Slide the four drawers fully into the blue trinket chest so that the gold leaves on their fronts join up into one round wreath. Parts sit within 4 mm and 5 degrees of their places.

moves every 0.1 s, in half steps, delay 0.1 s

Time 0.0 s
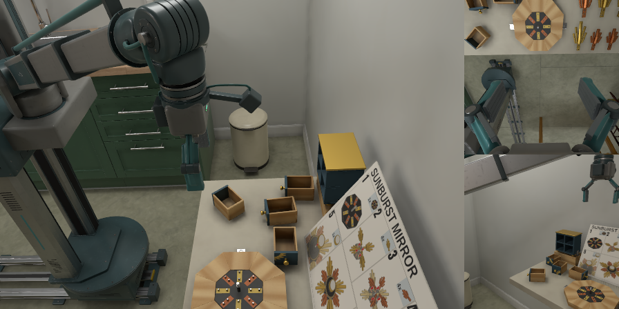C539 R479595361500600500498500400096e462546377

hold
R505510504500494500500
R514528508500486497496
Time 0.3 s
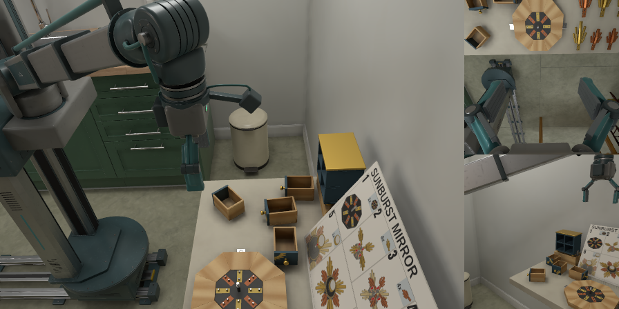C539 R479595361500600500498500400096e462546377

R527556514499470494500
R542584521502454491497
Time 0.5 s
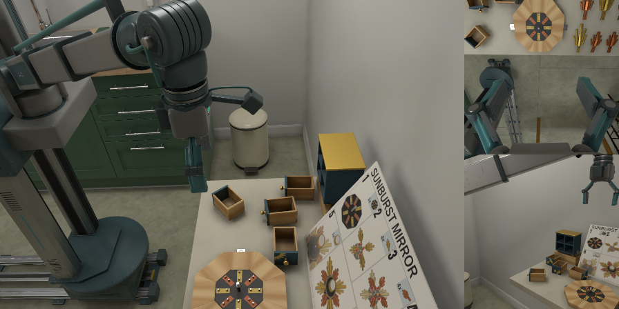C539 R480598361501600500502500400092e462548378

R551608526502442491500
R558620530503436490500
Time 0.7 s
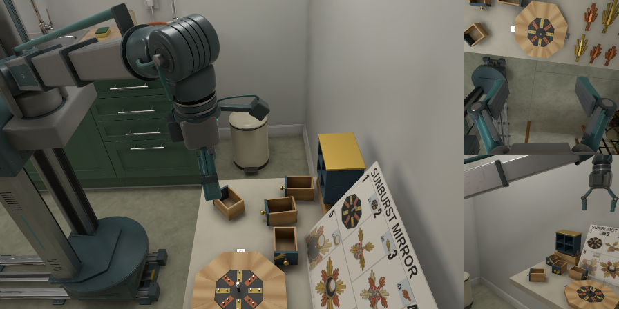C539 R484605363503600501516500401089e464553379

R559624532504432488500
R561624533504432488495
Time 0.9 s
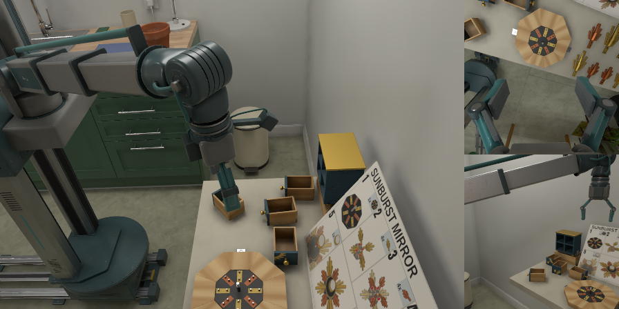C539 R488615365505600502534500406089e467562380

R561626533506432489500
R561628533507432491497
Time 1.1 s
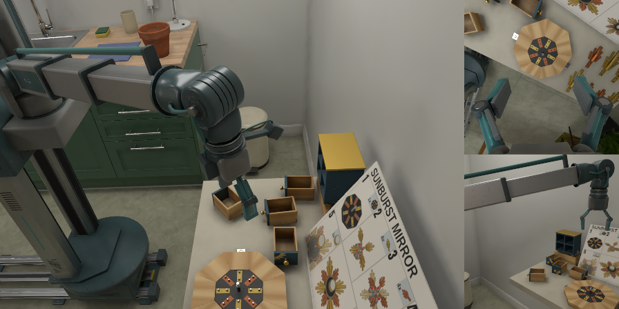C539 R493625368508600505552500415084e470571381

R561626533507432491500
R561626533509432492497
